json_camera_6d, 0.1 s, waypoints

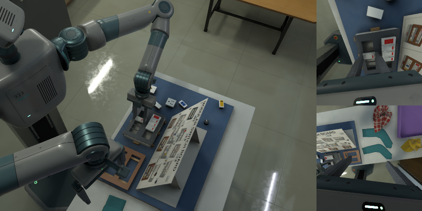R -158 224 873, -3 56 83, -65 62 -44, 128. L -91 63 1477, -10 68 73, 90 37 -21, 44. Base. Camera 2133, 3 -56 -83
{"right": {"position": [-0.158, 0.224, 0.873], "rotation": [0.756, 0.557, -0.345, -0.654, 0.615, -0.440], "gripper": 0.128}, "left": {"position": [-0.091, 0.063, 1.477], "rotation": [0.413, -0.635, 0.653, 0.905, 0.368, -0.214], "gripper": 0.044}, "base": [0.000, 0.000, 0.000]}

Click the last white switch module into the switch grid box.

{"right": {"position": [-0.158, 0.224, 0.873], "rotation": [0.755, 0.557, -0.346, -0.655, 0.616, -0.438], "gripper": 0.128}, "left": {"position": [-0.091, 0.064, 1.478], "rotation": [0.413, -0.639, 0.649, 0.905, 0.366, -0.216], "gripper": 0.064}, "base": [0.000, 0.000, 0.000]}
